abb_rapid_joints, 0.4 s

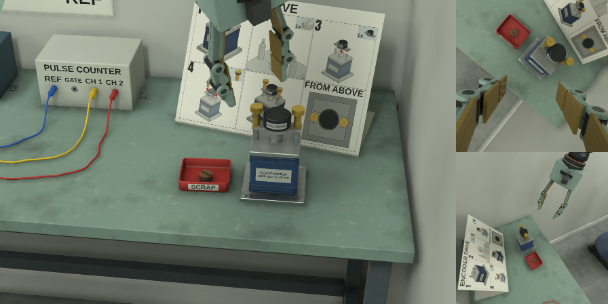R joints 13 40 97 0 24 132, 927 -214 319, 33 -8 -94, 53 -81 25, 85. Torso joints 250. Base. Camera -159 -307 909, 82 10 -56, 12 -99 0
MoveAbsJ [13.5,39.9,96.6,0.1,23.7,131.8], vmax, fine, tool0;
g_MoveTo 84.5;
Set_torso [249.7];
Set_base [0.0,0.0,0.0];

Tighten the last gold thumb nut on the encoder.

Stop;
